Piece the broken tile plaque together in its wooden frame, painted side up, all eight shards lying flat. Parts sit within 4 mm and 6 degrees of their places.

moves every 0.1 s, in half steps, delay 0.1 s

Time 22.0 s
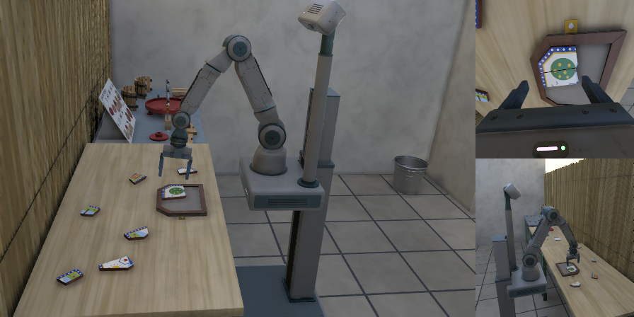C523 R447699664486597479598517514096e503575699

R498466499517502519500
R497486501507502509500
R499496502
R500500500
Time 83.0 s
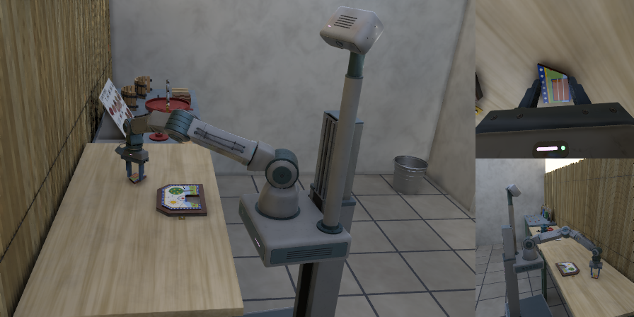C523 R402716691499600501410499544050e458632628

R533458470519490532500e536394422
R556460452523484539500e559370416
R578466441525480535500
R596474432519478519500
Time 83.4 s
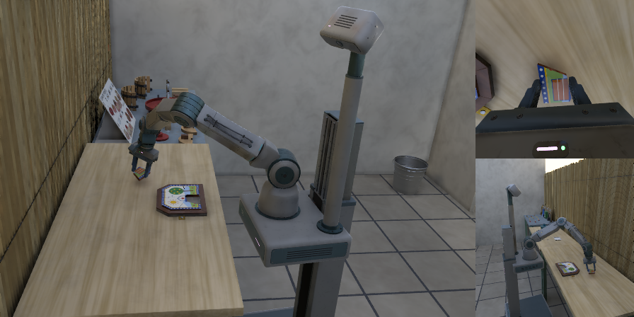C523 R410708684475596512410472535050e465613614

R603480427512478504500
R603486427505476494500
R602492429503474490500
R605496432502474487500
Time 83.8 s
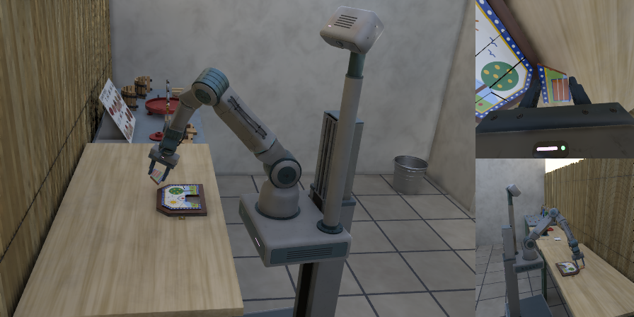C523 R431704669469594515407466517050e483590607

R606498433501474485500
R609504432499474479500
R609510432496474473500e542480470
R598520440488476467500e511500465
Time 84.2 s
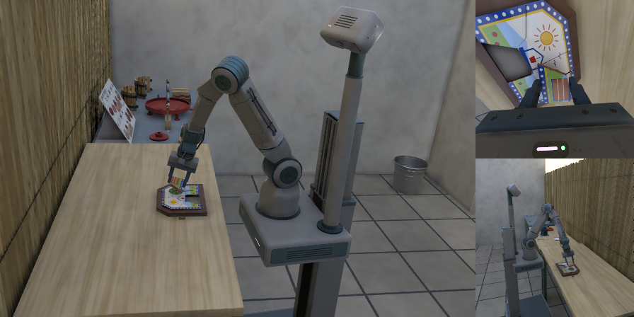C523 R454704654477597511403477498050e498579604

R586526452483478462500e481518468
R560530470487486469500e466524478
R534528486494492481500e469522491
R513518496498498490500e479514498
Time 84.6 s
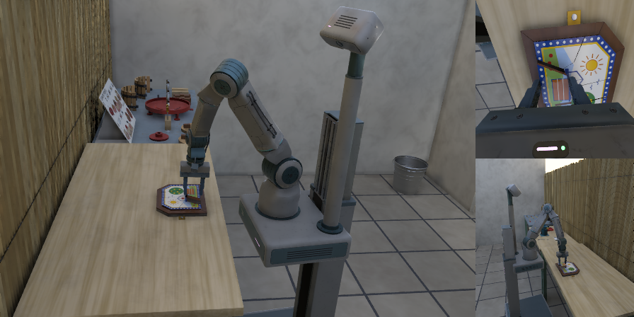C523 R469709645498600500401498486050e497580598

R504506500e490506502
R500500500498500499500e497502501
Re500502500
R500500500500500500500
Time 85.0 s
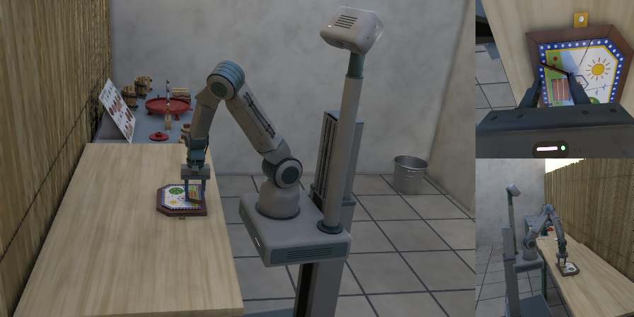C523 R470711645500600499401500485050e495582598

hold
hold
R501502503
R500504504
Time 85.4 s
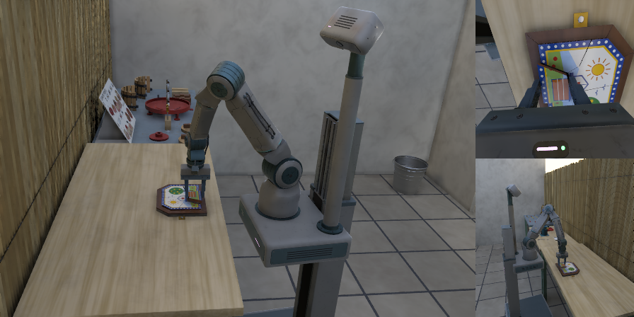C523 R470711645500600500401500485050e495582598

R499508502
R499510502
R497510501
R493506501
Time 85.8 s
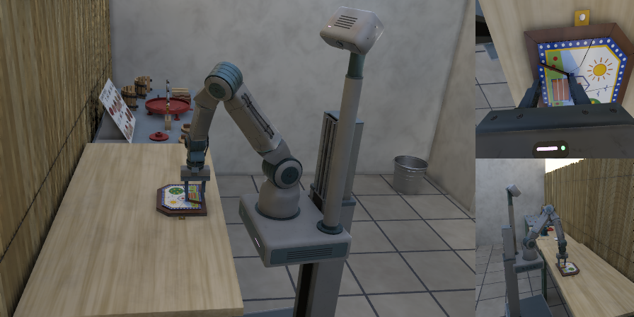C523 R470713645501600500401500485050e493583599

R492506498500498504500
R496506500498498508500
R499504502499500511500
R502504501499500511500
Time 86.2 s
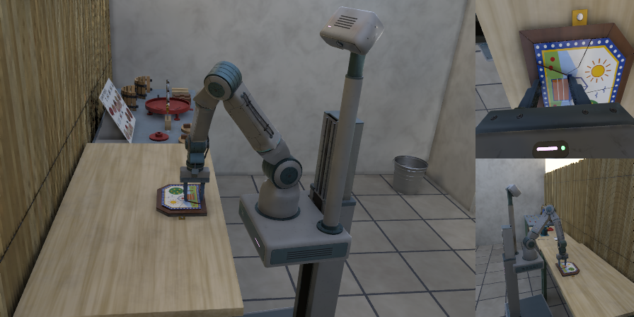C523 R469714645497600499401497485050e493583601

R503502499498500508500
hold
R500500500
R500502500500500500510
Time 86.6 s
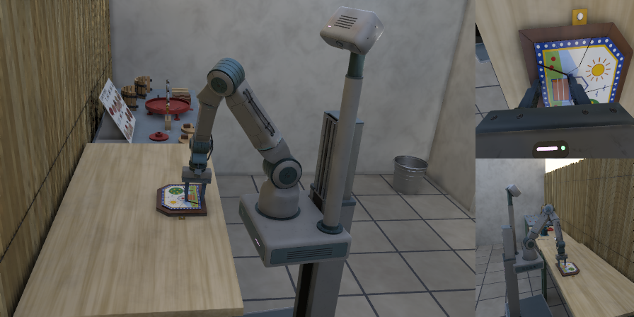C523 R469715645492600498401492485050e495581605

R500502500500500500507
hold
hold
hold
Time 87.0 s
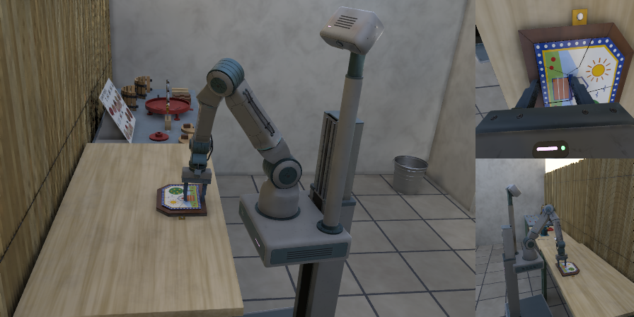C523 R469715645492600498401492485057e494582605

hold
R499482502
R496462503502500501540
R487434504504500505540
R475412510507500508540
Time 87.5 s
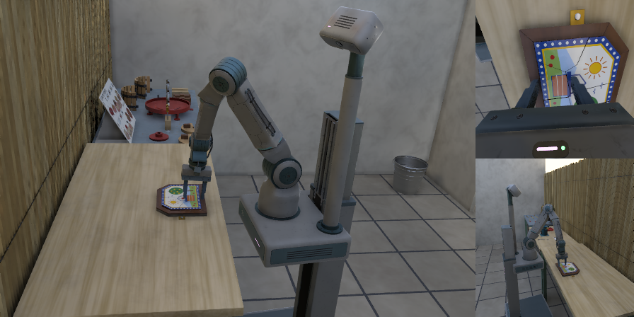C523 R468711646492600498401492485066e497580604

R465390516510500512514
R461380518511502514500e596462484
R461386518511502514500e586470490
R462404517510500512500e567480496
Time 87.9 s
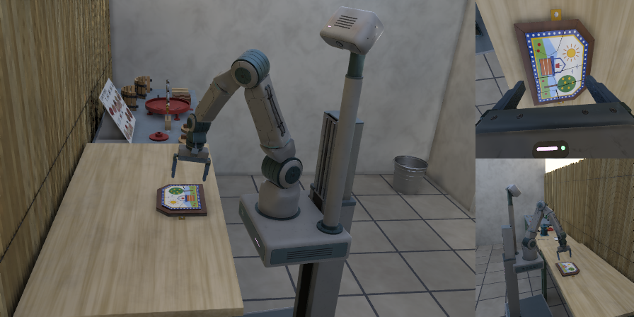C523 R462690649484599505402485485110e516571600

R470432514509500509500e544488498
R480458508505500507500e524494497
R489480503
hold
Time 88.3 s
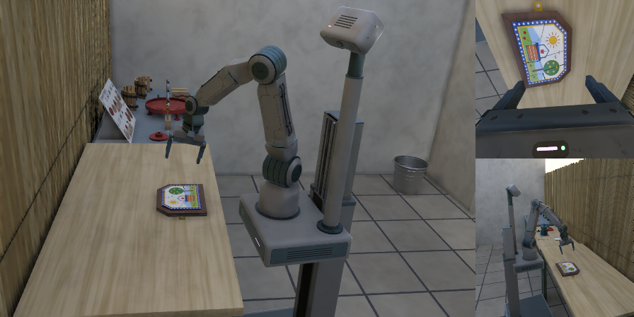C523 R456674651477597510404479484110e526568599

hold
hold
hold
hold
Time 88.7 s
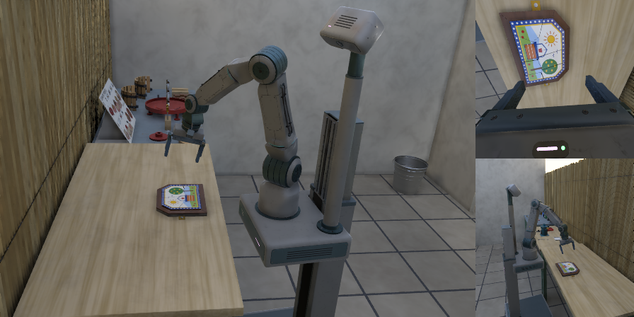C523 R455674651476597510404478484110e526568599

hold
hold
hold
hold
